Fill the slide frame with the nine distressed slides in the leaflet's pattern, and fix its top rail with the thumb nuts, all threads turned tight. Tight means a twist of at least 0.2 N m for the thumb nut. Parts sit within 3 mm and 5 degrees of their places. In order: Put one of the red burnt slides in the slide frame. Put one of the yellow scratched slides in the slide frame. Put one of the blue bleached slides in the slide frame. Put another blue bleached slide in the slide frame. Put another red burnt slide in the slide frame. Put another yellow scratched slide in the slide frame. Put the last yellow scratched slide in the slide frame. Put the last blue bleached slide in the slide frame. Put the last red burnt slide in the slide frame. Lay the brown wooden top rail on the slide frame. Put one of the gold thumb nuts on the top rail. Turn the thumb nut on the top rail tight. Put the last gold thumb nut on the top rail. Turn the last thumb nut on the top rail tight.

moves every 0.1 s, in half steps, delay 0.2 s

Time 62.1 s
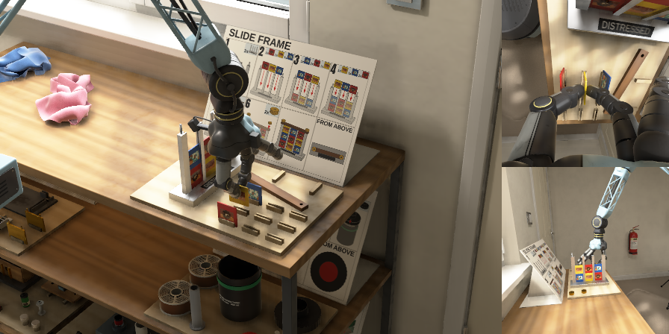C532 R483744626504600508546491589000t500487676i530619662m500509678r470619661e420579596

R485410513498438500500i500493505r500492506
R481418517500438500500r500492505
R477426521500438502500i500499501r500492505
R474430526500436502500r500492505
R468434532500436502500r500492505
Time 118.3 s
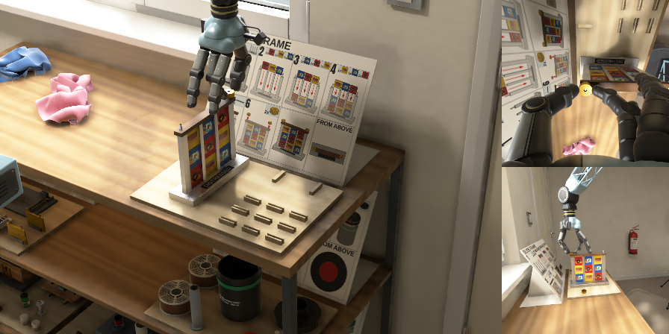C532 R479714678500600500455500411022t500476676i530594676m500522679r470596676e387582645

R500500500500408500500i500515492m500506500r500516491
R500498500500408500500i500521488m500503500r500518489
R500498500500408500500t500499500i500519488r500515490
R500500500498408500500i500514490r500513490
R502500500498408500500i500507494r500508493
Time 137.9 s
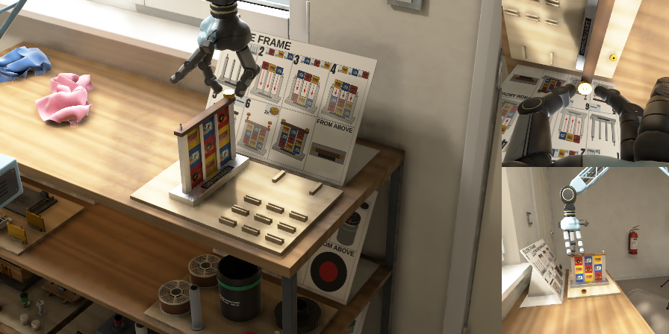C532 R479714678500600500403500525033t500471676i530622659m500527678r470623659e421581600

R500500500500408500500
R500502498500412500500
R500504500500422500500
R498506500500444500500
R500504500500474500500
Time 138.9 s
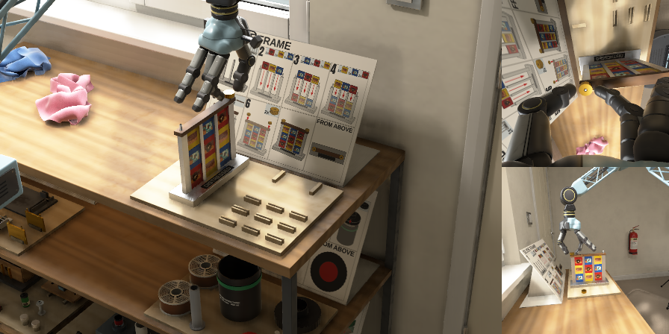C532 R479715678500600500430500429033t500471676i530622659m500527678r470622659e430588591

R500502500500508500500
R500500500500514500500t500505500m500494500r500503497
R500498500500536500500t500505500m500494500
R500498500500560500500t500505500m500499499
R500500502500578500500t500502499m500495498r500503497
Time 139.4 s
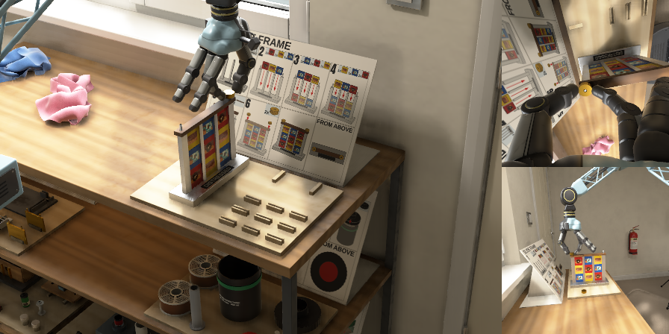C532 R479715678500600500419500441021t500476676i530621660m500521679r470621660e429587592

R498500502500588500500t500505498i500500499m500490496r500501499
R498498500500594500500t500507497i500496503m500485495r500496503
R500498500500594500500t500508497i500493506r500493505
R502498500500594500500t500509497i500494505m500486495r500493505
R500498500500594500500i500495503r500496503
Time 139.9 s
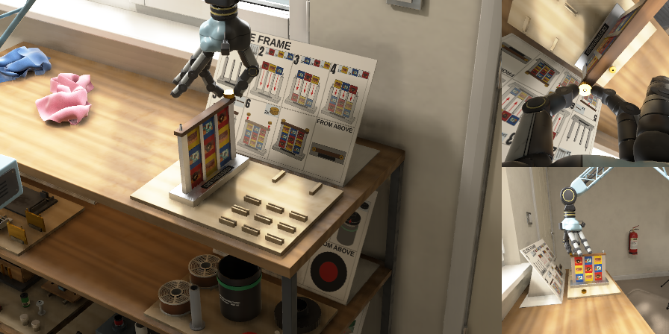C532 R479715678500600500402500519019t500477676i530614666m500519678r470614666e421582601

R500498500500594500500i500496503
R500498502500594500500
R500498502500594500500i500501499r500500499
R502498500500594500500
R502498500502594500500
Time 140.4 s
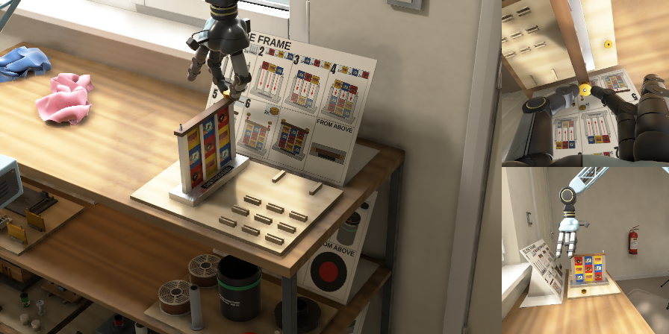C532 R479715678500600500454500589019t500477676i530608670m500519678r470608670e414579609

R500498500502594500500i500497502r500503498e483494523
R500498500500594500500i500495503
R502498502500594500500
R500498502500594500500
R500498500500594500500
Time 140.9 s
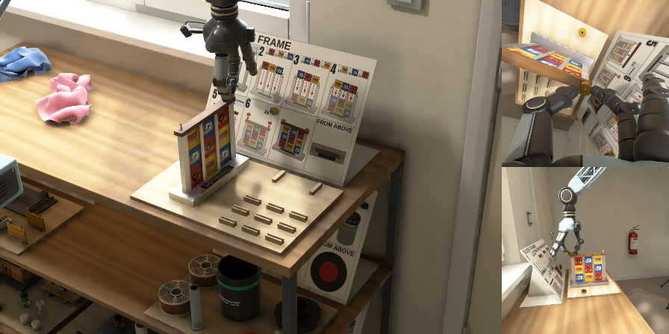C532 R479715678500600500541500591018t500477676i530604673m500519678r470604673e408578617

R500498500500594500500i500498501
R500498500502594500500
R500498500502592500500
R500498500500584500500
R500500500500572500500i500498501
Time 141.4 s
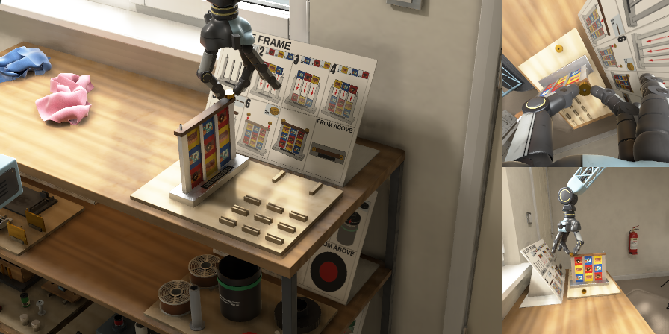C532 R479715678500600500597500525019t500477676i530602674m500519678r470604673e402577625

R500498500500546500500
R500498500500518500500
hold
hold
R500498500500504500500t500506498m500492497r500502499
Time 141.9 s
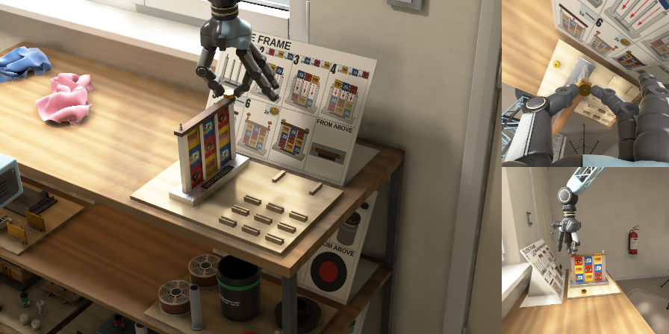C532 R479715678500600500599500490019t500477676i530600674m500519678r470604673e400578628

R500498500500506500500t500501500m500499500r500501500
R500500500500502500500t500499500m500501500
R498502500500496500500
R498506500t500499500
R498508500t500499500m500500499
Rt500495500i500502499m500504500r500502499
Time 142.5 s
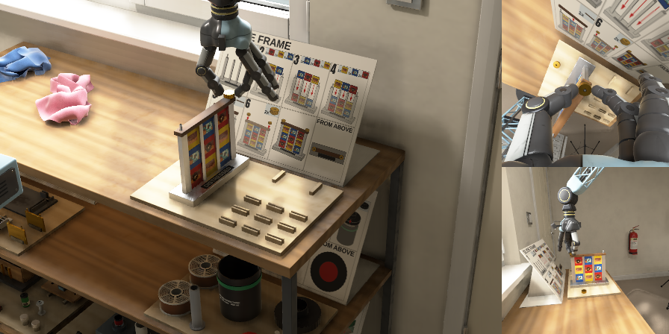C532 R479715678500600500599500489023t500475676i530600674m500522679r470604673e400578629

Rt500494499i500512493m500506499r500509494
Rt500496500i500518488r500510493
Rt500499500i500517488m500502500r500515489
Rt500502500i500514488m500498500r500514488
Rt500505500m500496500
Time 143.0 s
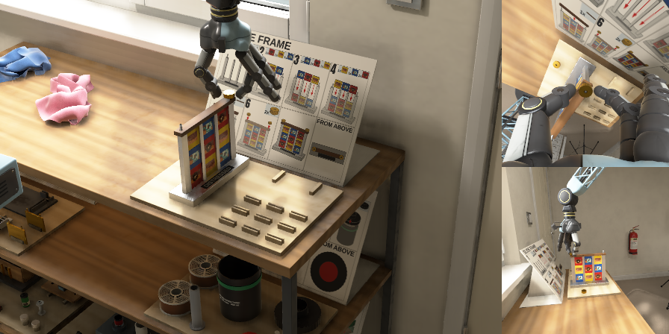C532 R479716678500600500599500489033t500470676i530613666m500527678r470611668e400578629

Rt500505500m500495500
Rt500505500m500495500
Rt500505500m500495500
Rt500505500m500499500
Rt500504499i500500501m500493498r500505495
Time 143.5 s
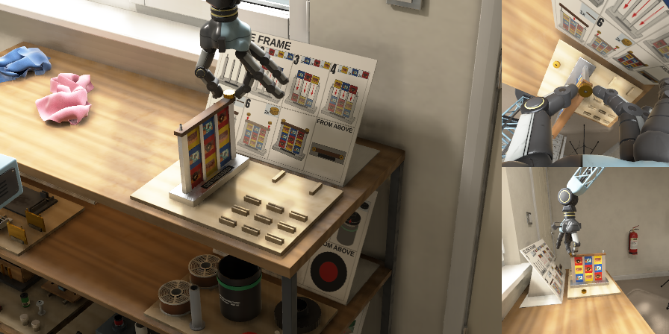C532 R479716678500600500599500489023t500476676i530624657m500522678r470619662e400578629

Rt500511495i500497503m500481492r500502498
Rt500519492i500493506m500469486r500498501
Rt500521491i500490508m500467485r500495504
R500498498500502500500i500492506r500495504
R500498498500516500500i500496503m500468485r500497502
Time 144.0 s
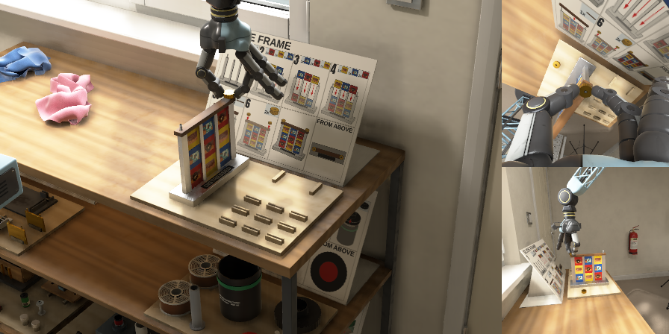C532 R479716678500600500599500490019t500478675i530614666m500520677r470613667e400578629

R500498498500532500500t500521491i500498501r500498502
R500498498500548500500r500498501
R500498498500558500500
R500498500500562500500
R500498502500562500500
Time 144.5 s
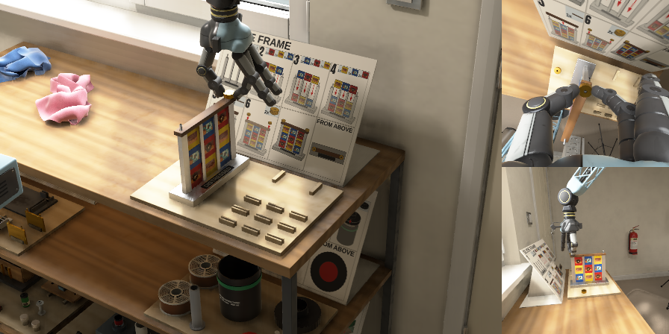C532 R479716678500600500591500458018t500478675i530604673m500520677r470606671e398578632

R502498502500562500500
R502500500500560500500
R500500500500550500500
R500498500500540500500i500505497r500504497
R500500500500524500500
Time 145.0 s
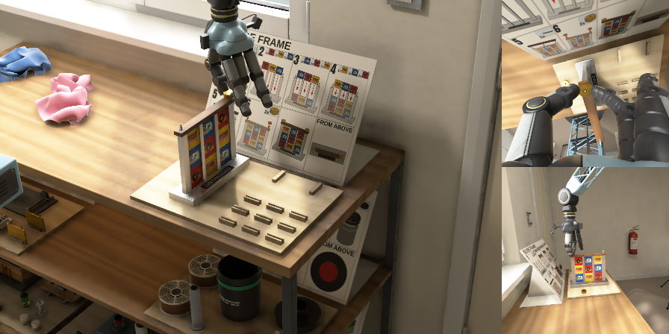C532 R479716678500600500555500417017t500478675i530603673m500519677r470604673e394579637

hold
hold
R500498500500504500500t500516494m500476490r500505497
Rt500505498i500499500m500492497r500502499
R500498500500486500500t500499500i500499501m500500501r500501500
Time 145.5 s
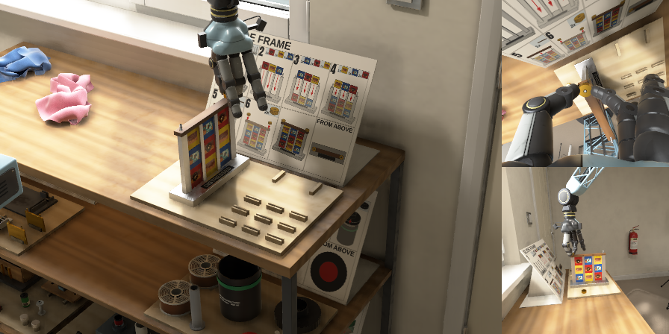C532 R479716678500600500546500411018t500478675i530608671m500519677r470602674e393580638

R500498500500462500500m500500499
R500498500500440500500t500499500m500500499
R500498500500424500500m500500499r500498501
R500500500500418500500t500497500i500503498m500503500r500503499
R500500500500420500500t500495500m500504500e524494467
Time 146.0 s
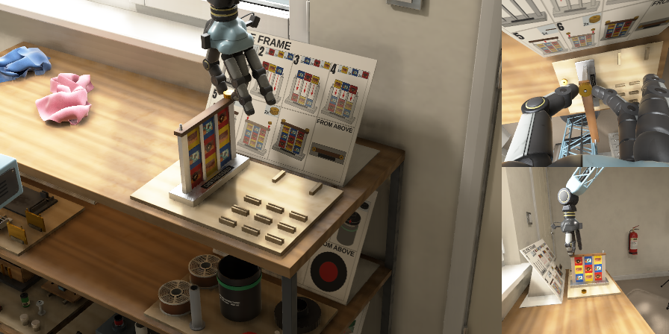C532 R479716678500600500579500438023t500476676i530607671m500522678r470602674e396579634

R500500500500432500500m500504500r500504498
R500500498500448500500t500498500i500506496m500502500r500508495
R498502500500472500500i500510493r500508494
R498500500500492500500r500514489
R500500500i500506495
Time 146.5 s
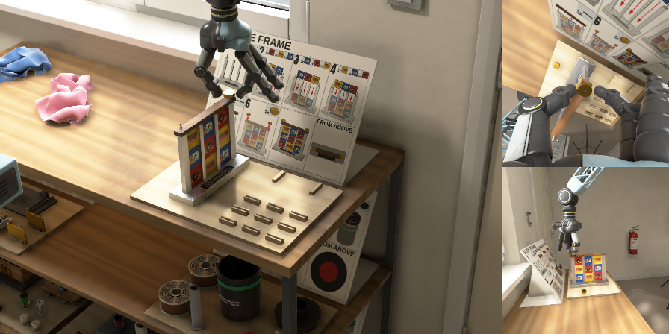C532 R479716678500600500599500489031t500472676i530614666m500526678r470609669e400578628

Ri500505496r500510492
Rt500502500i500508493m500499500r500511491
Rt500505500m500496500
Rr500508493
Rt500505500m500496500
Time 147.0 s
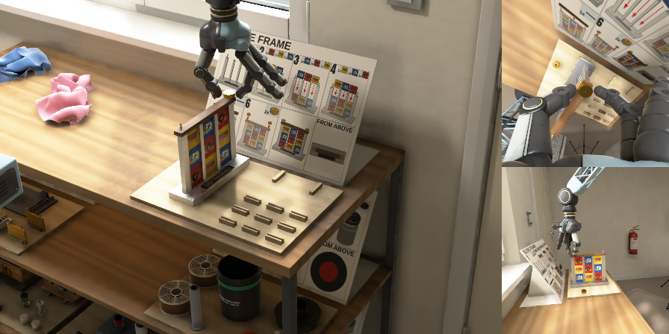C532 R479716678500600500599500489028t500473676i530621660m500525678r470621660e400578629

Rt500505500m500496500
Rt500505500m500496500
Rt500503499m500495499
Rt500511495i500499500m500482493r500499501
Rt500518492i500496503m500471487r500495504
Rt500520491i500493506m500469485r500491507
R500498500500502500500t500521491i500494504m500468485r500491507
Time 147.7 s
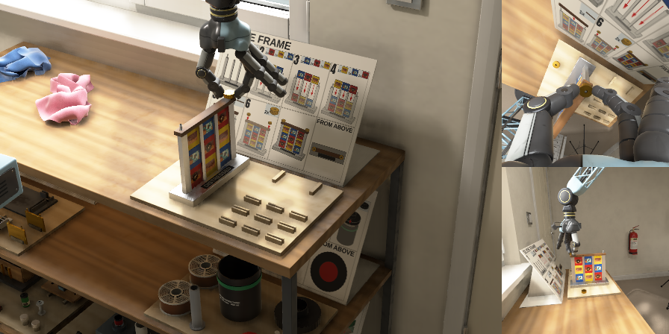C532 R479716678500600500599500489018t500479676i530619662m500521678r470622660e400578629

R500498500500514500500i500495503r500492506
R500498498500530500500i500496503r500492505
R500498498502546500500i500492505r500493505
R500498500502558500500i500493504r500494504
R500498500500562500500i500497502r500495503
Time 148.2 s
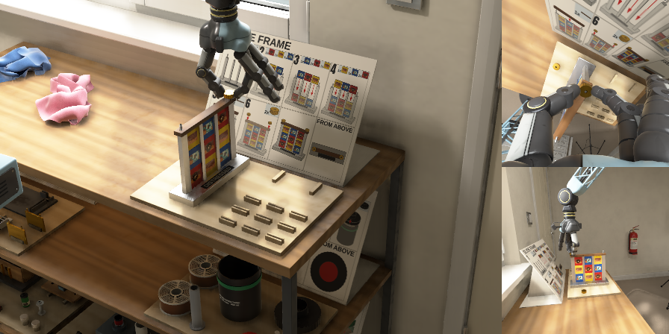C532 R479716678500600500597500474017t500479675i530610669m500520677r470609670e399578630

R500498500500562502500i500497501r500499500
R500498500500564502500i500497502r500499500
R500498498500562500500i500498501r500498501
R504498502500552498500i500497501r500495502
R506500504500540500500i500499500
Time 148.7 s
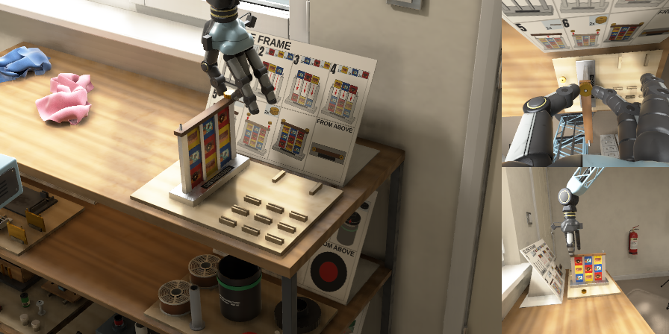C532 R478716677499600500567500426017t500479675i530602673m500519677r470604672e395579636

R506500504500524500500i500498501r500496502
Ri500496502r500495502
hold
hold
Rt500511496i500501500m500484494r500501500
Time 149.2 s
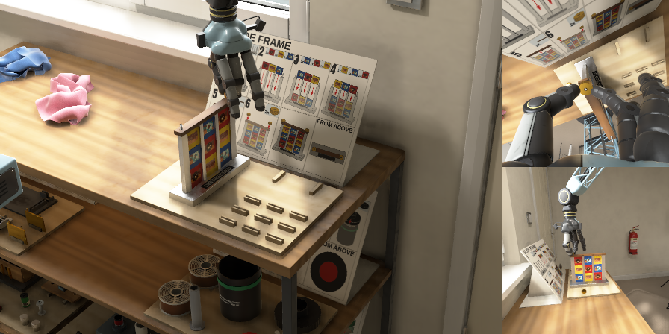C532 R478716678500600499547499412017t500479675i530598675m500520678r470596676e393580638

Rt500499500i500502499m500499500r500503499
Ri500502499m500501500
hold
R502500500t500500499m500501500
Rt500499500
Rt500496500i500502499m500505500r500502499
